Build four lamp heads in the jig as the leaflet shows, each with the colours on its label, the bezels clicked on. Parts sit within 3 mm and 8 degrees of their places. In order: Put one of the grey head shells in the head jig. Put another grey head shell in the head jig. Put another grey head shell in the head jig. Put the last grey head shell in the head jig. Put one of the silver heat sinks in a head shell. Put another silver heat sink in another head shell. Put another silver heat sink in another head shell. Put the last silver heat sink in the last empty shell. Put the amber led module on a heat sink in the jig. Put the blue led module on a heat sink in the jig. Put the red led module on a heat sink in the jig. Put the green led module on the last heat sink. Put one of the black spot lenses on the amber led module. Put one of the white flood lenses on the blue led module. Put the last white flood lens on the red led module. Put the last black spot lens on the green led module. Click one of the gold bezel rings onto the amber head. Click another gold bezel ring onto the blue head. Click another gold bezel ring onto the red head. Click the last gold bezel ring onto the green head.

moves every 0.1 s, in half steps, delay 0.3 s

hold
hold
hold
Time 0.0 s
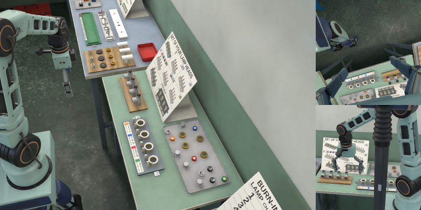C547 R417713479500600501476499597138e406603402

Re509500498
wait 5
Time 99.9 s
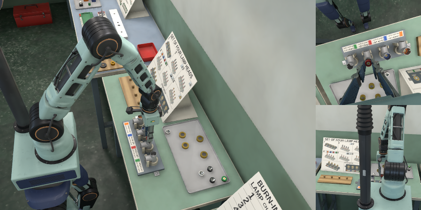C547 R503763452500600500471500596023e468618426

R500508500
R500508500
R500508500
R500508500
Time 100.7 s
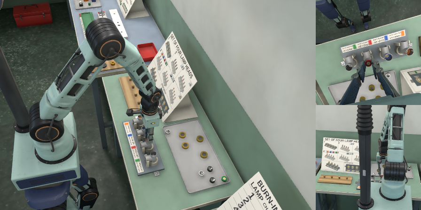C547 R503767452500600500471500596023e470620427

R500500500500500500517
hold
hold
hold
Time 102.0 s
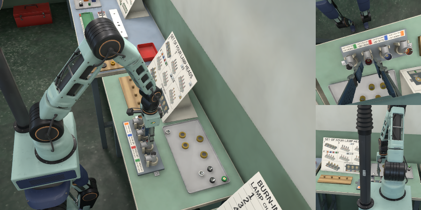C547 R504765452500600500471500596040e469619426

R598510457e549538461
R596512455e549542463
R599514453
R598514457
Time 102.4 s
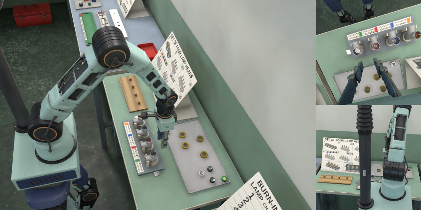C547 R520763444500600500471500596040e475623420

R598512457
R598512455
R596512457
R598514457
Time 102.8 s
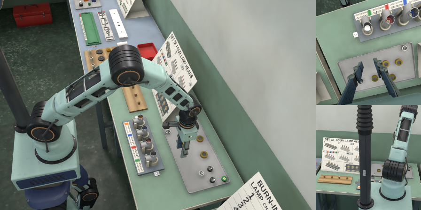C547 R541766435499600500471500596040e486633412

R598514457
R598514455
R595514459
R579516467
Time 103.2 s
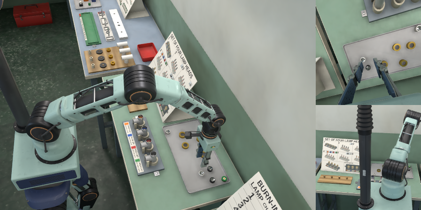C547 R563768425499600500471500596040e496647407

R560520476
R535524486
R516526496
R504516499
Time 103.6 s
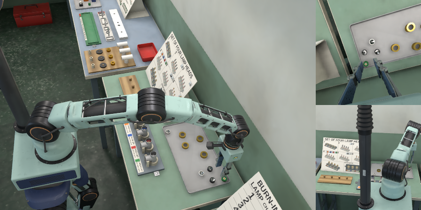C547 R583771415499600500471499596040e504667405

R502508501
hold
hold
hold
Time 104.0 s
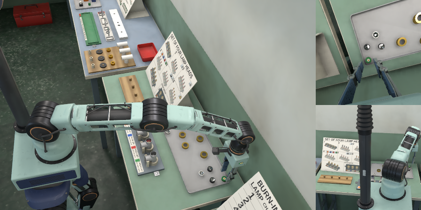C547 R587776414500600500471500596040e506677406

R500512500
R498526499
R498532499
R498526499
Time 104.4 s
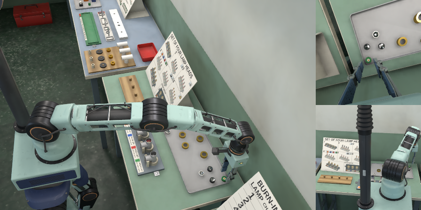C547 R587777414500600500471500596040e506677406

R500516500
R499508502
R497504512
R492500523
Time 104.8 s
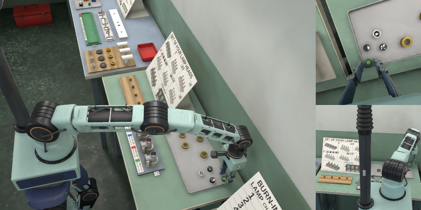C547 R587783413500600500471500596040e506680406

R490500530
R491498529
R496498514
R501498498
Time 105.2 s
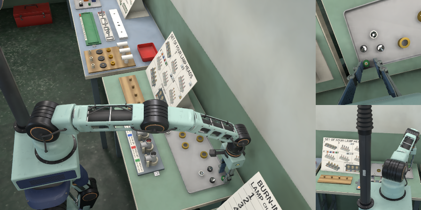C547 R586783418500600500471500596040e506679408

R502504494
R501506498
R500506500
hold
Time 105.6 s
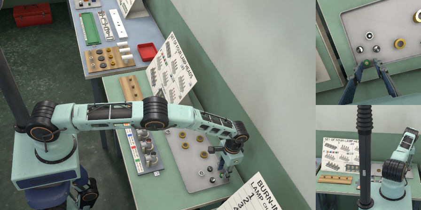C547 R585783419500600500471500596040e506678409

hold
R500498500500500500473
hold
R500500500
hold
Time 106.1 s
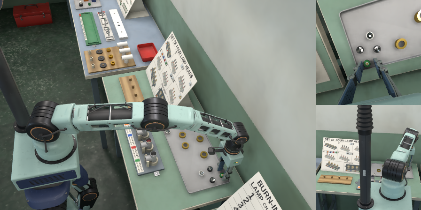C547 R585784419500600500471500596040e506679409

hold
hold
hold
hold
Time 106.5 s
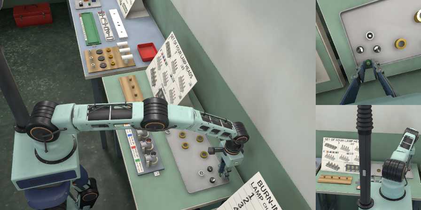C547 R585784419500600500471500596023e506679409

R500490500
R498476499
R489462501
R472458505
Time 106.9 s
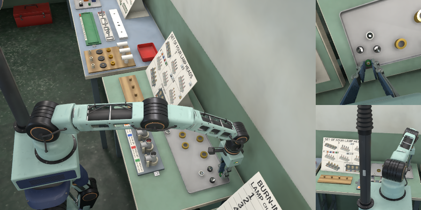C547 R585784419500600500471500596023e506678409

R441462512
R413468519
R398470519e459398491
R396472518
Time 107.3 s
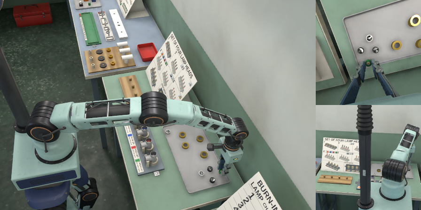C547 R581776420501600500471500596023e503663408

R396474518
R396474520
R397474521
R398476519
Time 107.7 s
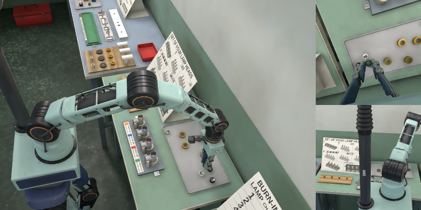C547 R559770424501600500471501596023e492642407

R398476519
R397476521
R397476521
R402478518
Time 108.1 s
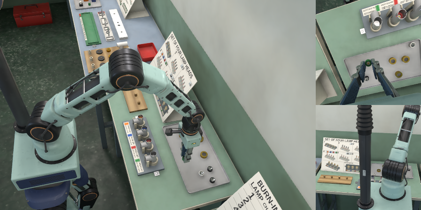C547 R537764428501600500472501596023e481627410

R417490516
R437502512
R463514507
R485520502
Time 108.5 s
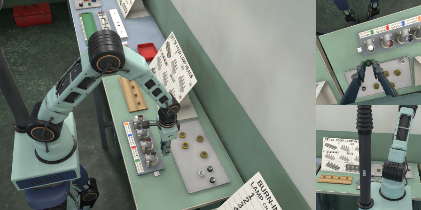C547 R517760432501600500471501596023e471619413

R498516501
R500508500
R500502500
hold
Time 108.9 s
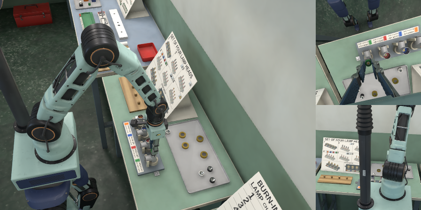C547 R508762434500600500472500596023e468617415

hold
R502502501
R502506501
R502508501
R500508500
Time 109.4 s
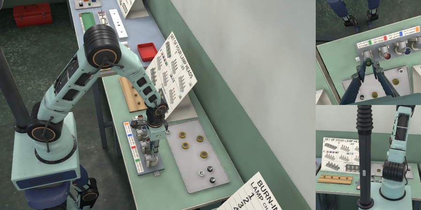C547 R508763434500600500472500596023e469618415

R500508500
R500510500
R500510500
R500508500
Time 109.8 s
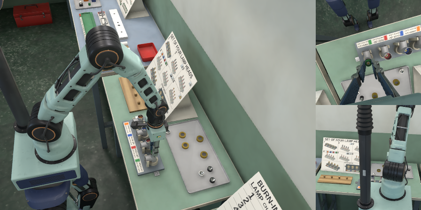C547 R508765434500600500472500596023e471619415

R500506500
hold
hold
hold
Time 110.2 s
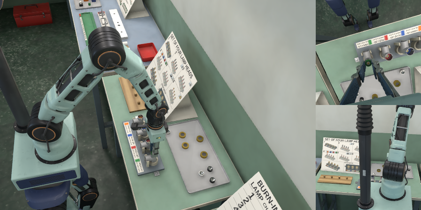C547 R508767434500600500472500596023e472620416

R498500499500498500517
hold
R500500500
hold
hold
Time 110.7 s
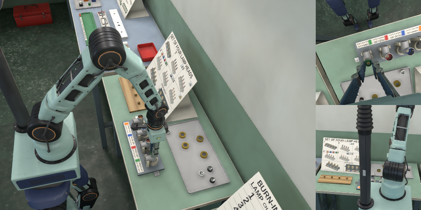C547 R508767434500600500471500596025e472620416

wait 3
R500496500
R502490501
R513480499
R528476495
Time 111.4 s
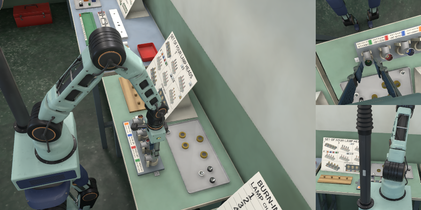C547 R508767434500600500471500596040e472620416

R560486493
R587500490
R602512487
R602516487e553550481
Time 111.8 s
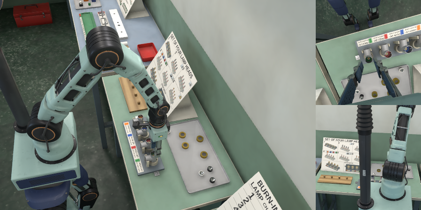C547 R511763434500600500471500596040e471619414

R602516487
R601516487
R602518487501502498500
R601520487
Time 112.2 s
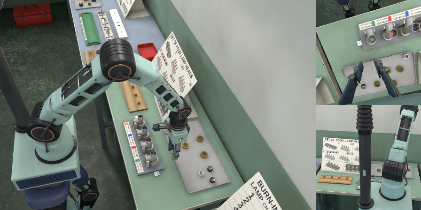C547 R532765431499600500471500596040e481628411

R601520487
R596518490
R579522492
R557526494
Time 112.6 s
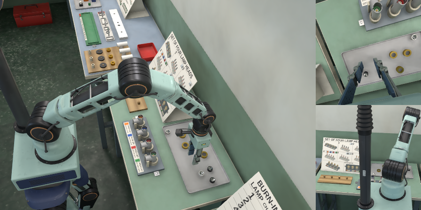C547 R557769428499600500471499596040e495646408

R532526498
R512522501
R502514501
R500506500
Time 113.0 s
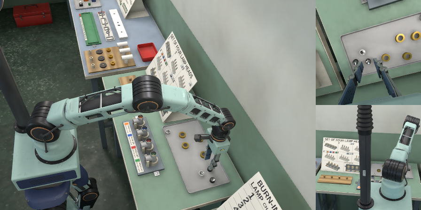C547 R571773426499600500471499596040e500657409

R500502500
hold
hold
R500514500
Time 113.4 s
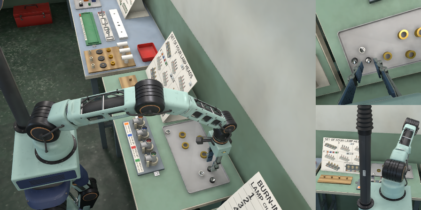C547 R573776426500600500471500596040e501660409

R500528500
R500532500
R500528500
R498518499
